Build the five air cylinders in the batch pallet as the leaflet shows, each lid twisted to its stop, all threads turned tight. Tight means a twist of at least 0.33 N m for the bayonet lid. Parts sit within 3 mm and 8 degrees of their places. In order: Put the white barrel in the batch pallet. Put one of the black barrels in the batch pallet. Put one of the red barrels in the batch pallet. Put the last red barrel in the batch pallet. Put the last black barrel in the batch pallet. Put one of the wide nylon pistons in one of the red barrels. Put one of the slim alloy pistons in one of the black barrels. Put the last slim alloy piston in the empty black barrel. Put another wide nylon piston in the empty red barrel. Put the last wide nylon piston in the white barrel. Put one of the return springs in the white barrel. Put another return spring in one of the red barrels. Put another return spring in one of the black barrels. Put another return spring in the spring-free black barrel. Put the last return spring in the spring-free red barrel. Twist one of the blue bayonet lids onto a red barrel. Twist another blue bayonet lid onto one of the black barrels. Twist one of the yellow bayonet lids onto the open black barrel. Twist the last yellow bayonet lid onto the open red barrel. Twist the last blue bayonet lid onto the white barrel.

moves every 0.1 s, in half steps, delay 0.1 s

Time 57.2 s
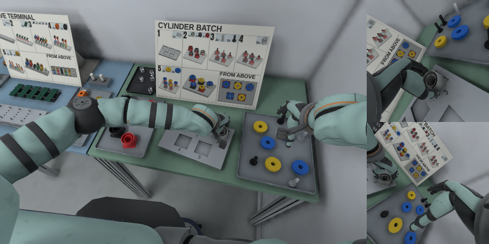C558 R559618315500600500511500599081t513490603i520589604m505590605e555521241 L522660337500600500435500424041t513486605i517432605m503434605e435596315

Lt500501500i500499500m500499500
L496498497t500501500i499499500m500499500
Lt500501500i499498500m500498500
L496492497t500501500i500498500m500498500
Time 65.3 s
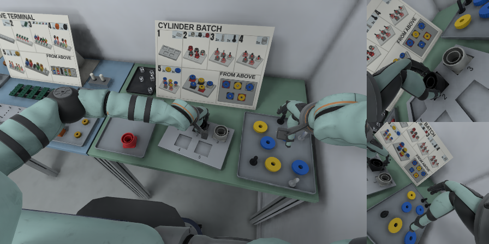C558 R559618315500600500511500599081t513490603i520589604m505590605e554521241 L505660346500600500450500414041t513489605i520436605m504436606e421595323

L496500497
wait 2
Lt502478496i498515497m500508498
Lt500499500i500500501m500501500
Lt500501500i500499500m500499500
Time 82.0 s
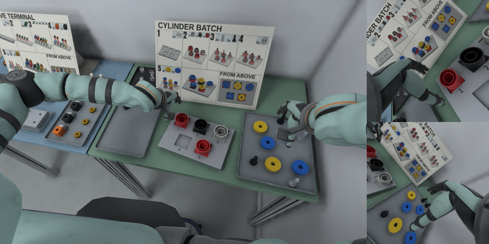C558 R559618315500600500511500599081t513490603i520589604m505590605e555521241 L475648359501600500456501410077t513505604i518416605m503416605e389584331

L402490545498504501500
L402494545498504501500
L403498547500504500500
L403502547
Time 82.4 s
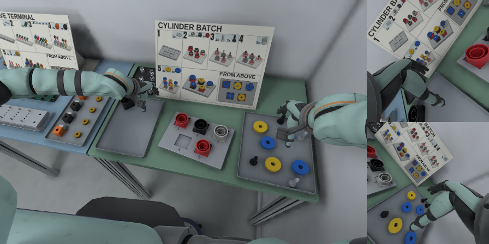C558 R559618315500600500511500599081t513490603i520589604m505590605e555521241 L453647370500600500453500412076t513505604i518417606m503416605e371582328

L403506544501502502500
L412510540501504502500
L427514534
L450518521
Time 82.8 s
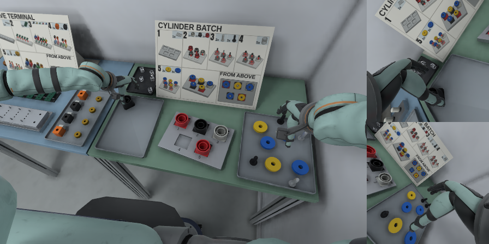C558 R558618315500600500511500599081t513490603i520589604m505590605e555521241 L436648378500600500451500413076t513505604i518417605m503416605e362582324

L472520511
L487520505500500500500
L496514500
L499506498
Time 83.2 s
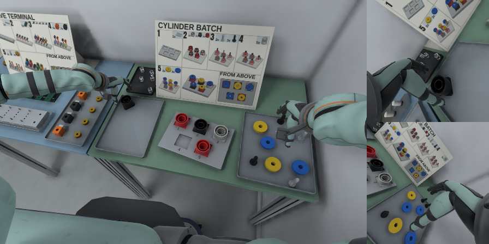C558 R558618315500600500511500599081t513490603i520589604m505590605e555521241 L428654382500600500451500413076t513505604i518417605m503416605e358585322

hold
hold
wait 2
L503508498t500493500i500505500m500506500e509500504
L503520498t500487500i500511500m500511500
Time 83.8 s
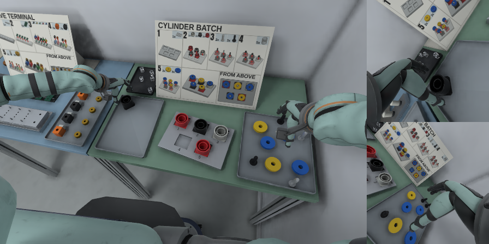C558 R558618315500600500511500599081t513490603i520589604m505590605e555521241 L428654382500600500451500413076t513505604i518417605m503416605e359585322

L502524499t500487500i500511500m500512500
L501526497t500488500i500510500m500512500
L501518497t500487500i500511500m500512500
L499510498t500488500i500511500m500512500
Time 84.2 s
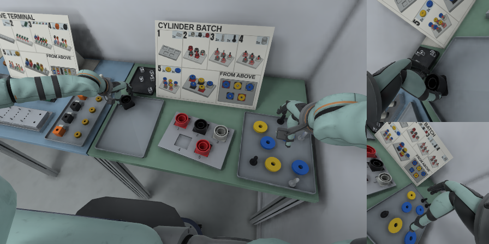C558 R559618315500600500511500599081t513490603i520589604m505590605e555521241 L429661382500600500451500413047t513490604i517430606m503431605e361588323

Lt500499500i500499500m501500500
L498502497t500484498i500507499m500503499
Lt502468491i499517496m500508497
Lt504460485i499525493m500514496
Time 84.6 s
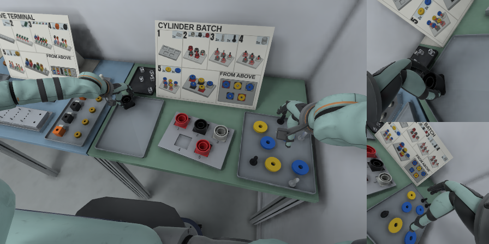C558 R559618315500600500511500599081t513490603i520589604m505590605e555521241 L429662382500600500451500413044t513489605i518432606m504433606e361589323

L499496498t504461486i499525493
L505476493500498500500t504461485i500528492m501516496
L516456484500494500500
L539450463500488500500
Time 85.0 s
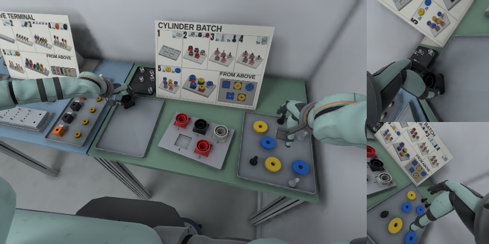C558 R558618315500600500511500599081t513490603i520589604m505590605e555521241 L430659381500600500452500412041t513486605i519433605m503433605e360586323

L561454445500482500500
L574466436500478500500
L578474434500476500500
L577482432500474500500e570496523
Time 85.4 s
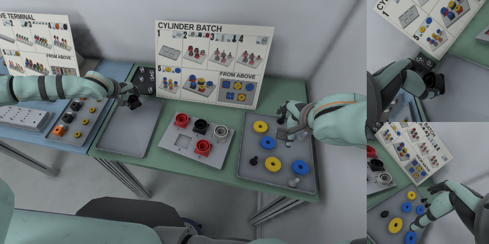C558 R558618315500600500511500599081t513490603i520589604m505590605e555521241 L444651369500600500465500406041t513486605i520433605m503433605e368585327

L579486431500472500500e583496522
L577490432498472501500e592500518
L576494431498472501500e598500512
L578496430500472500500e605500504
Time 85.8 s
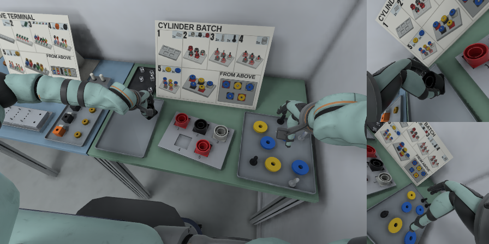C558 R559618315500600500511500599081t513490603i520589604m505590605e555521241 L459648356500600500483500401041t513486605i520433605m503433605e383584330

L579498431500474500500e607500495
L577500432500476500500e610498487
L573504434500478500500
L564508442502482499500
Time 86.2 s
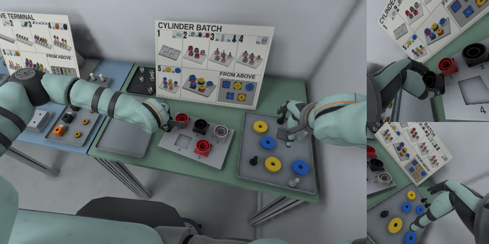C558 R559618315500600500511500599081t513490603i520589604m505590605e555521241 L479649340500600500505500400041t513486605i520433605m503433605e412584328

L550512454502488499500
L528518473
L509522488
L500518496499500498500
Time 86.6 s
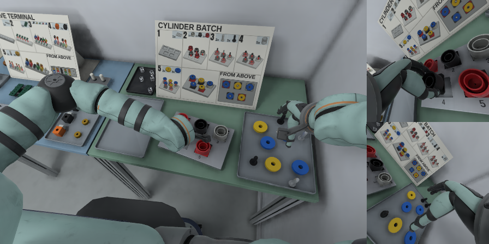C558 R559618315500600500511500599081t513490603i520589604m505590605e555521241 L489653332499600501513501401041t513487605i520433605m503433605e423587324

L496514497t505461484i497527492
hold
hold
hold
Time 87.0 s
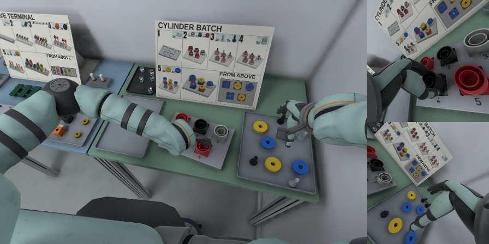C558 R559618315500600500511500599081t513490603i520589604m505590605e555521241 L489656331500600500513500401041t514487604i518433605m503433605e423588324

L498498497
L497502495
L497504495
L498506497
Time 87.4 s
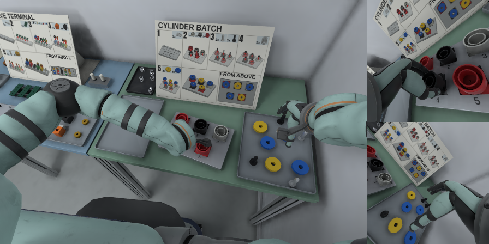C558 R559618315500600500511500599081t513490603i520589604m505590605e555521241 L489657331500600500513500401041t515487604i517433605m503433605e423589324

L497508499
L497508499t502461485
L496506497
L496510497
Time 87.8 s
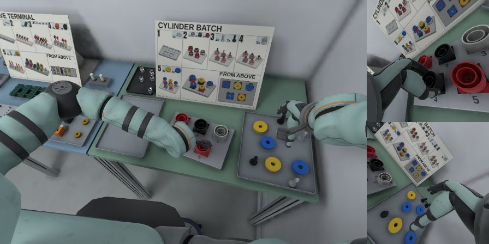C558 R559618315500600500511500599081t513490603i520589604m505590605e555521241 L489658331500600500513500401041t515486604i517433605m503433605e423590323

L498512497
L498510497
hold
hold
